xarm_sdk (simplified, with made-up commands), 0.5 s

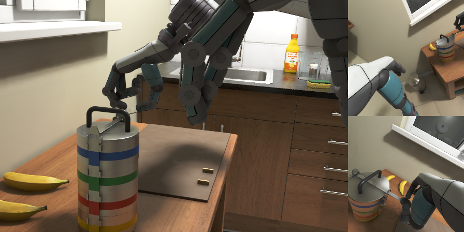R 739 13 217, 4 12 -99, 100 -8 3, 9, tips 25 36 134, 27 76 136, 9 56 79. L 502 499 364, 0 0 -100, -100 0 0, 119, tips 22 14 152, 30 -130 154, 6 -130 154. Base. Camera 564 862 447, 9 -96 -26, -99 -10 5
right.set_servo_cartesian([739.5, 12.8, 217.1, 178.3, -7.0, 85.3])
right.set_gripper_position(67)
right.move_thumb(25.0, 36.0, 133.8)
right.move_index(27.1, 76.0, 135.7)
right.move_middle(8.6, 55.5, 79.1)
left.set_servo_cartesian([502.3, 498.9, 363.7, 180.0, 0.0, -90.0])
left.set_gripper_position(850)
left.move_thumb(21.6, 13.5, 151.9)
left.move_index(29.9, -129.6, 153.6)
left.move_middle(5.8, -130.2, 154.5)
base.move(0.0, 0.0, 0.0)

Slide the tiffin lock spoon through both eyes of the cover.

right.set_servo_cartesian([740.2, 19.0, 216.9, 178.4, -6.5, 85.3])
right.set_gripper_position(0)
right.move_thumb(25.6, 45.4, 130.0)
right.move_index(28.4, 67.7, 131.5)
right.move_middle(8.5, 55.7, 79.7)
left.set_servo_cartesian([502.1, 498.9, 363.5, 179.9, 0.0, -90.0])
